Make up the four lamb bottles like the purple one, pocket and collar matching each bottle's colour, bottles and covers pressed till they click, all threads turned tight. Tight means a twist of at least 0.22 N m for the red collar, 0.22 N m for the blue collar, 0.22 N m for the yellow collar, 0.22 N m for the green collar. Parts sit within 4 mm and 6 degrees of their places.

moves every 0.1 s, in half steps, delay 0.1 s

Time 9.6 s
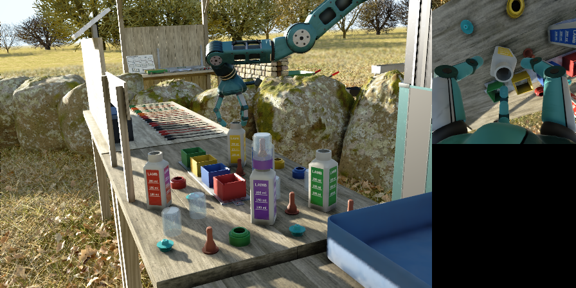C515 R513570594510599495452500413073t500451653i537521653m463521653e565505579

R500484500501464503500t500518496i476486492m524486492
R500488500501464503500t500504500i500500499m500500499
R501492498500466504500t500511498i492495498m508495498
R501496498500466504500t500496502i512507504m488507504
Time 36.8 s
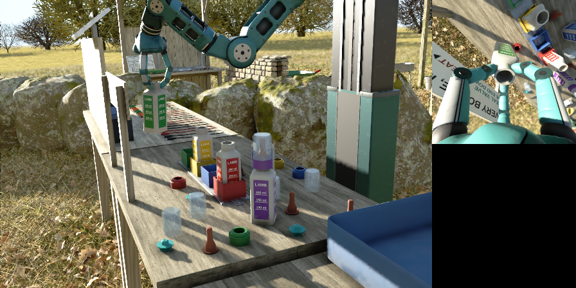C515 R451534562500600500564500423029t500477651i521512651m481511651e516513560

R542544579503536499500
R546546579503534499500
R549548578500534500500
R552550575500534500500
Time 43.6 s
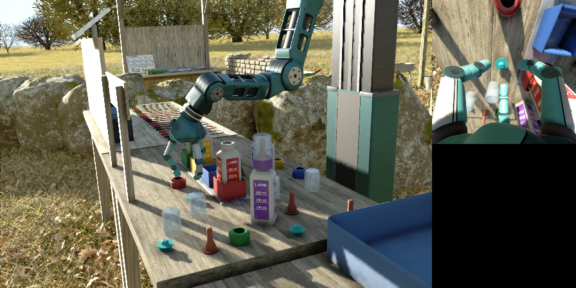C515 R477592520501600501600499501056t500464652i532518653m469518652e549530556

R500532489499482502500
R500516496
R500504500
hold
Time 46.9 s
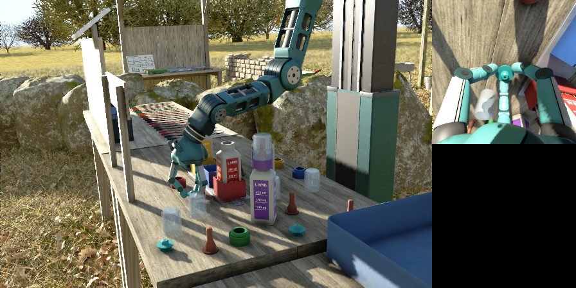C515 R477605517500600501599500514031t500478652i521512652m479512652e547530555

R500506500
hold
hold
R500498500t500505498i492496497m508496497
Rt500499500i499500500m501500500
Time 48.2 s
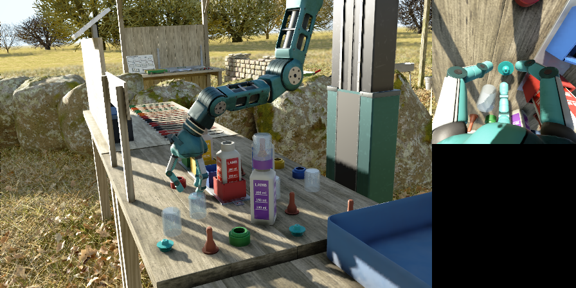C515 R477599517500600500599500514049t500468652i529517652m472516652e548530556

Rt500499500
hold
Ri501500500
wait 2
R505500498
R512498497498500499500
hold
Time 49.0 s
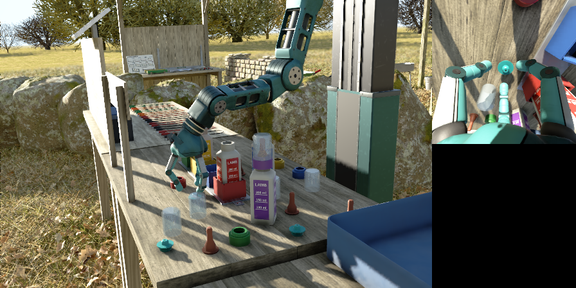C515 R478599517500600500599500514051t500466652i530517653m471517652e549530556

hold
hold
R500518500t500502500i497499500m502499500
R500534500t500505500i496497500m504497500
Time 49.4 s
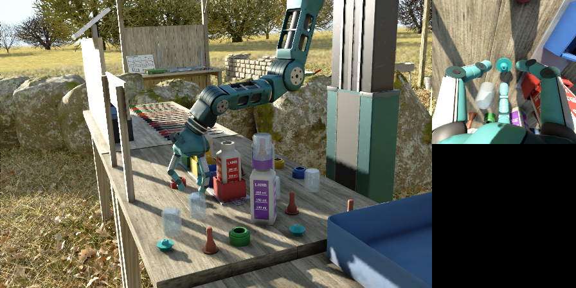C515 R479599516501600500599500514051t500466652i530517653m471517652e550531557

R500534500
R500524500t500505500i496497500m504497500
R500512500t500505500i496497500m504497500
Ri496497500m504497500
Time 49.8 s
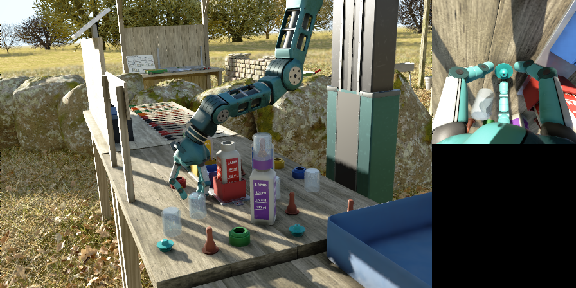C515 R479605516501600500599499514042t500471652i525515653m475515652e548530556

Rt500504500i496497500m504497500
Rt500505500i495497500m504497500
Rt500501500i498499499m502499499
Rt500504498i493496497m507496497
Rt500509496i487493494m513493494
Rt500512495i484491492m516491492
R500498500
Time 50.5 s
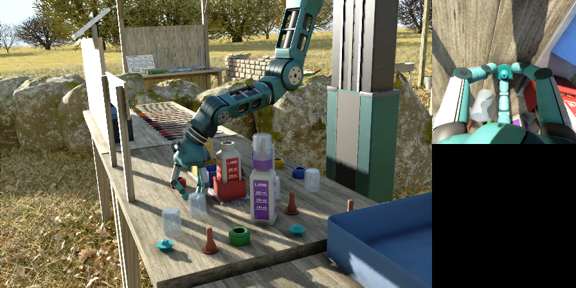C515 R479606516500600500599500514031t500476652i521512652m479512652e548530556

Rm514492493
R502502501t500504499i491495497m509495497
R502500501t500504499i490494496m510494496
R502492501t500505498i489494495m511494495
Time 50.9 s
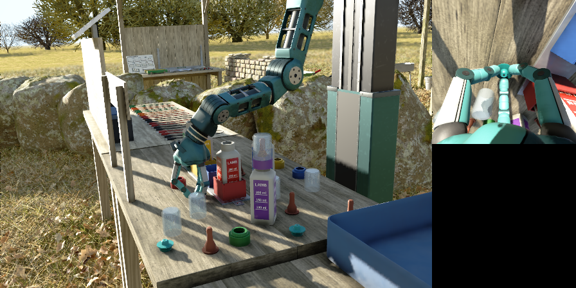C515 R479605516500600500599500514020t500483650i517510651m484509650e548530556

R502484501t500506497i488493494m511493494
R500486500
hold
hold
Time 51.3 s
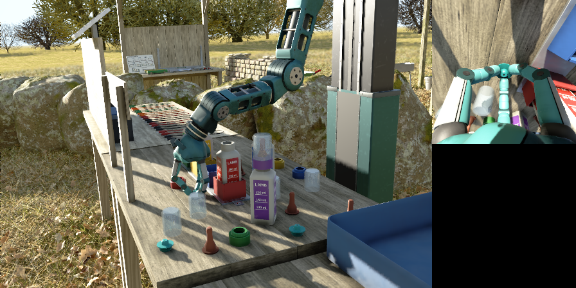C515 R479602516500600500599500514020t500483650i517510651m484509651e549530556

R498500499
hold
hold
R501486512500504500500
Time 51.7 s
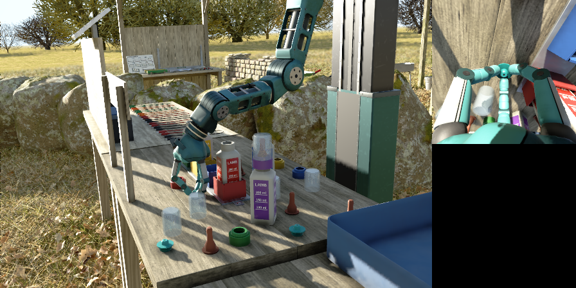C515 R479602516501600500599499514020t500483650i517510651m484509651e549530556

R502472525500508500500
R507456544500510500500
R507440560500514500500
R507432569500514500500
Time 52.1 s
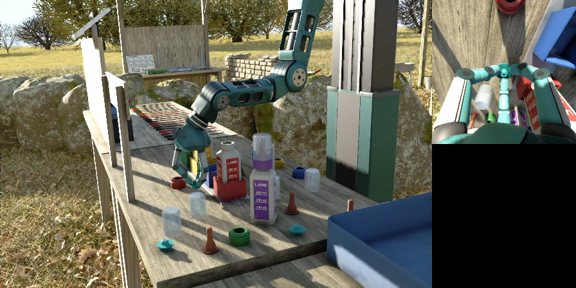C515 R480595523500600499600500508020t500483650i517510651m484509651e552532560

R508428571500514500500
R509428574503516499500
R509430574503516499500
R507432575501516498500
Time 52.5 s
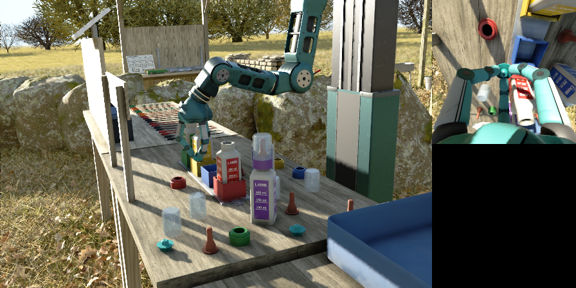C515 R482579539500600499600500496020t500483650i517510651m484509651e558534566

R506434577501516498500
R505438579503518499500
R505442583503520499500
R502456586500522500500
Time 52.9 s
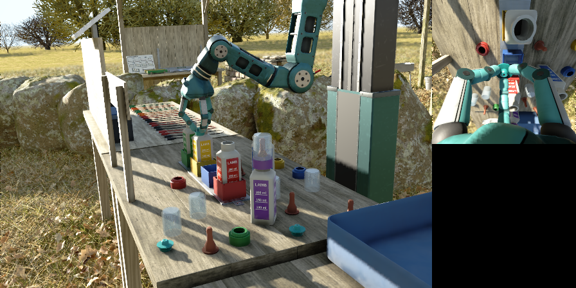C515 R484565557500600500599500483020t500483650i517510651m484509651e559534569

R501472583500520500500
R501496564503514499500
R499514537503508499500
R500514515
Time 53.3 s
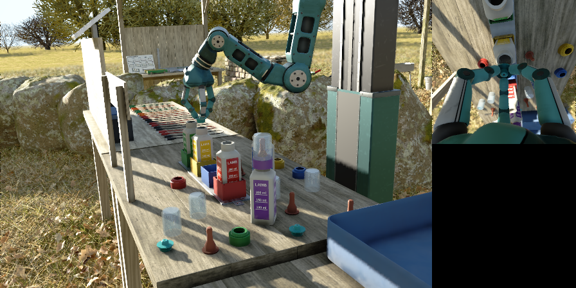C515 R484561572500600499596500470020t500483650i517510651m484509651e559534571

R500506504
hold
hold
R498506499
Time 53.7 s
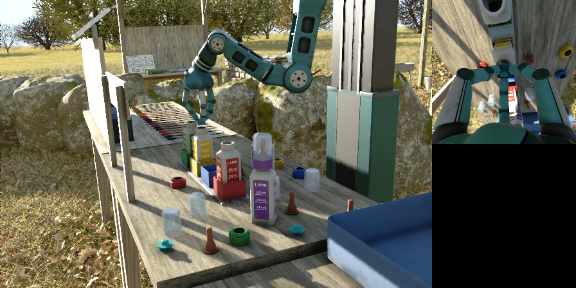C515 R484562573500600500595500470020t500483650i517510651m484509651e559534572

R496514498
R499522497
R501524498
R500522500
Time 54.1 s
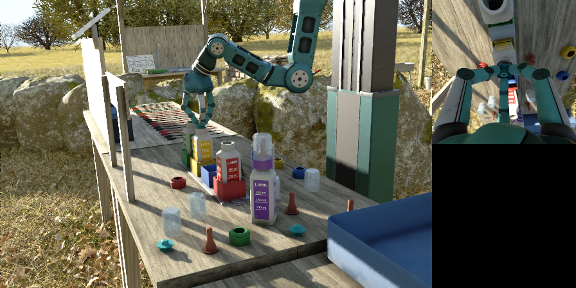C515 R484565573500600500595500470020t500483650i517510651m484509651e560534572

R498520499
R498512499
hold
hold
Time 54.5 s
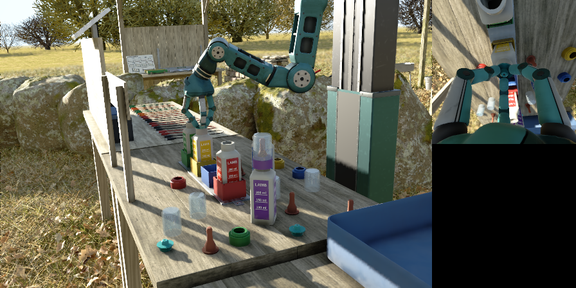C515 R484568573500600500595500470020t500483650i517510651m484509651e561534572

R498506499t500504498i490494495m509495495
R498504499t500495501i499499499m500500499
Rt500486502i509505501m490506501
R498498499t500483503i513507502m486508502
R499484497500498500500t500486502i514508502m485508502
R503466493500494500500t500494500i511506501m492504501
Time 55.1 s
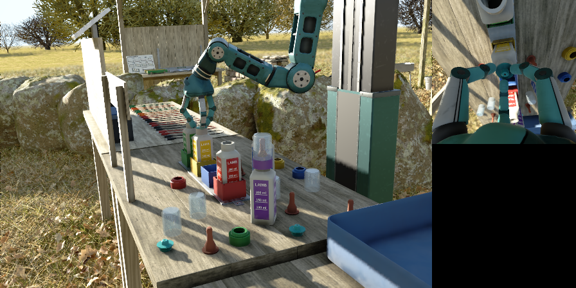C515 R484568573500600500595500470037t500471652i522513651m477513651e561534572

R515450470500488500500i503502500m498501500
R527444442500480500500
R535448424500478500500
R539452415498478499500
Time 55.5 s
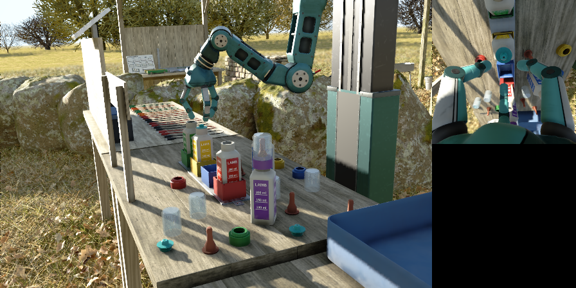C515 R487558567500600500598500479053t500465652i531518652m470517652e560534570

R538460412498478499500
R537464409500480500500
R538468408500480500500
R539474406499480497500
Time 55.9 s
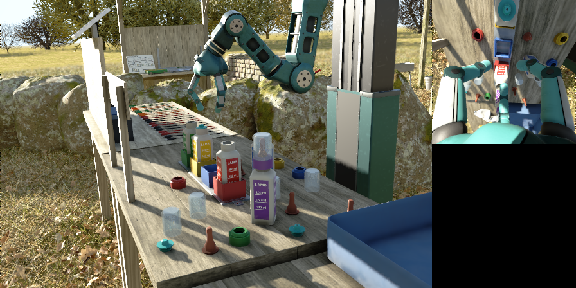C515 R495549547499600501600501495053t500465652i530518652m470517652e559534567

R540478404499482497500
R538480403498484499500
R538484403498484499500
R539486406499484497500
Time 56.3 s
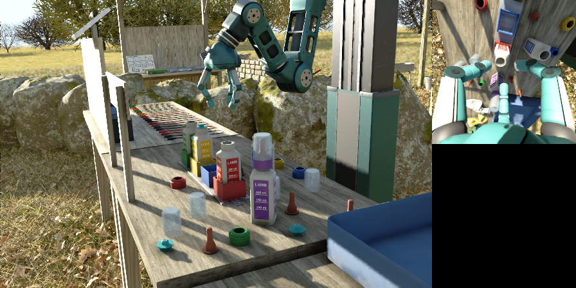C515 R504543526499600500600501509053t500465652i530518652m470517652e556532558

R540490404499484497500
R538494403498484499500
R538496403498482499500
R541498402498482499500
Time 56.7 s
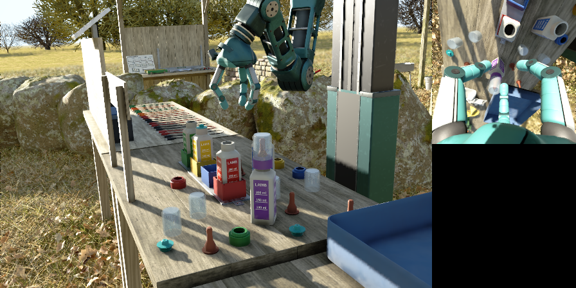C515 R512541505500600500598500521053t500465652i530518652m470517652e555530547

R541504402500484500500
R539510406500484500500
R541516407498482499500
R543522407498480499500
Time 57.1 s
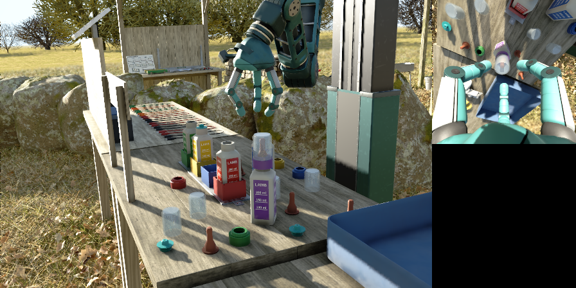C515 R521542483500600501594500534053t500465652i530517652m470517652e557526536

R541534411497480501500
R542548420497480501500
R540568434498478499500
R536586452498476499500
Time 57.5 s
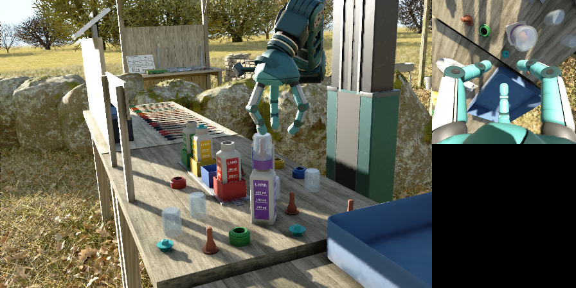C515 R531549464500600501588500548053t500465652i530517652m470517652e561522528

R528596475496478498500
R522604494496480498500
R516606509497482501500
R512604518497484501500
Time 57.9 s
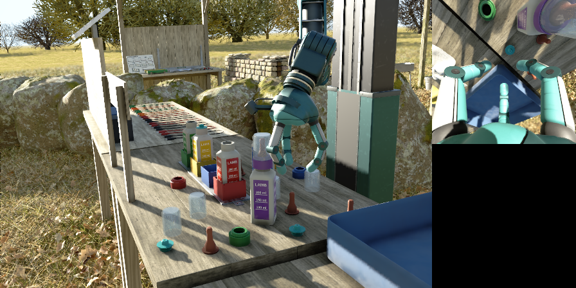C515 R538570456500600501579499562053t500465652i530517652m470517652e564524531

R507600523498486499500
R505594524500488500500
R504572517500490500500
R500548509498494499500
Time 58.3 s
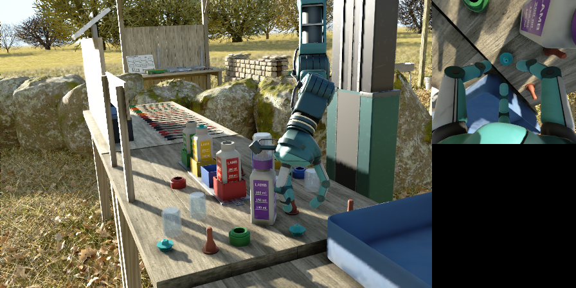C515 R540592461500600501571499570053t500465652i530517652m470517652e565527537

R500524504
R501508503
hold
hold
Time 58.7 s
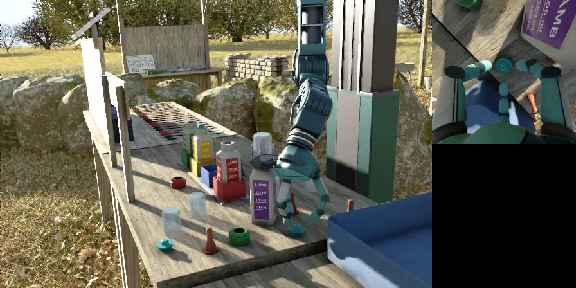C515 R540598462500600500569500572053t500465652i530517652m470517652e565527538

R498516499t500501500i498499500m502499500
R498532499t500504500i496498500m504498500
R500530500
R500522500t500504500i496498500m504498500
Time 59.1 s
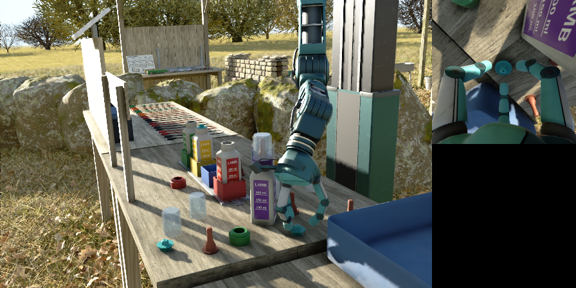C515 R540602462501600500569499572050t500467652i529517652m472516652e564527537

R500512500t500504500i496498500m504498500
Ri496498500m504498500
Rt500504500i496498500m504498500
Ri496498500m504498500
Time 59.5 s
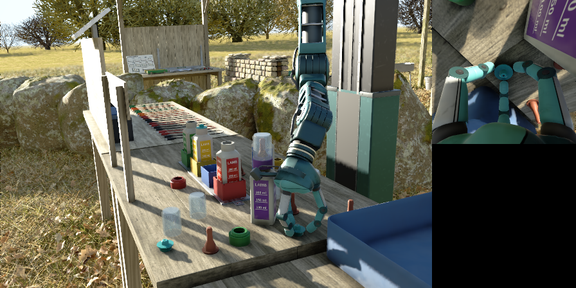C515 R540605462500600500569500572039t500472652i524514652m476514652e564527536

R500500500t500504500i496498500m504498500
Ri496498500m504498500
Rt500499501i499500500m501500500
Rt500503499i494496497m506496497
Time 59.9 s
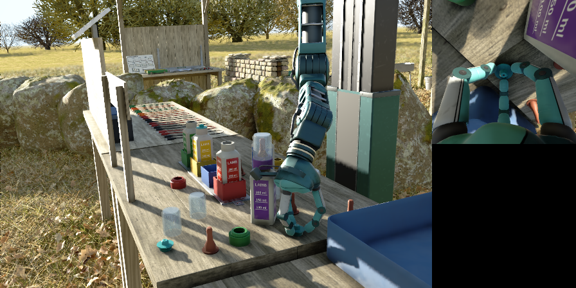C515 R540605462500600500569500572032t500475652i521512653m479512653e564527536

R500500500t500504498i493496497m507496497
R500498500t500506498i493496497m507496497
R500498500
R499498502i496498498m505497498
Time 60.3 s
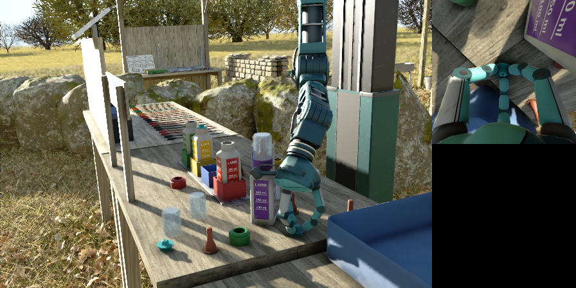C515 R540604462500600500569500572023t500479651i517510651m484509651e564527536

R500490500t500502499i495497498
R500482500t500504498i494496497m506497497
Rt500505498i493496497m507496497
R500496500t500506497i492495496m508496496
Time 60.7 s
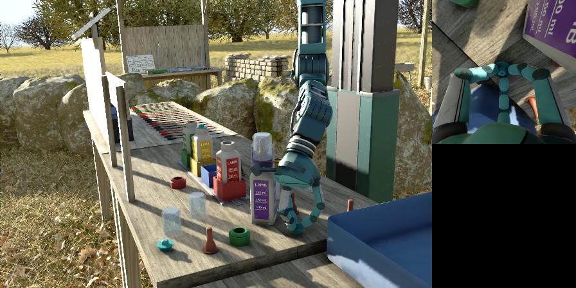C515 R540602462500600500569500572022t500479651i516509651m485509651e565527537

R500498500i491495496m509495496
Rt500508497i490494495m510494495
R500498500i489494494m511494494
R498482495500502500500
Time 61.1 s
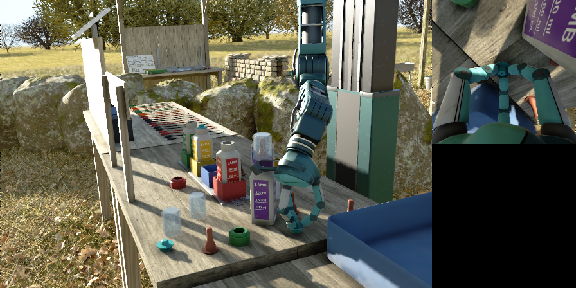C515 R540602462500600500569500572022t500479651i516509651m485509651e565527537

R498462490500506500500
R494436480500510500500
R490416472500512500500
R482404470502514501500
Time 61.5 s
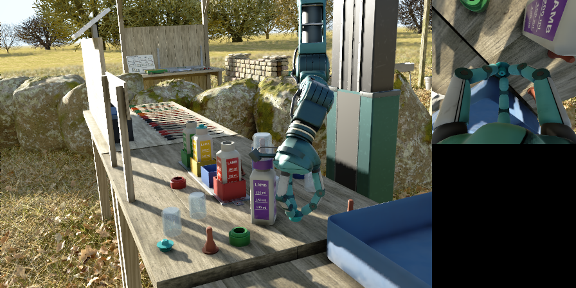C515 R539591459500600500573500568022t500479651i516509651m485509651e564527536

R474402474502514501500
R462404483500514500500
R451408496500514500500
R440416513500514500500
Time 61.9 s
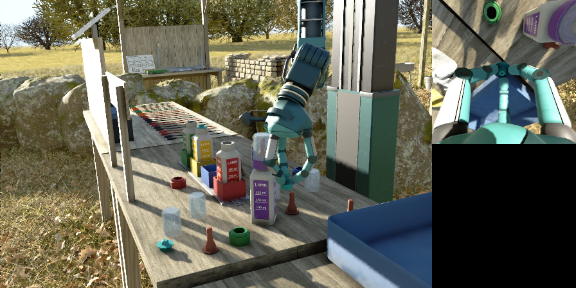C515 R532570454500600500580500560022t500479651i516509651m485509651e562523529

R430428531500512500500
R426444550502510501500
R426456564502510501500
R436470577501510498500
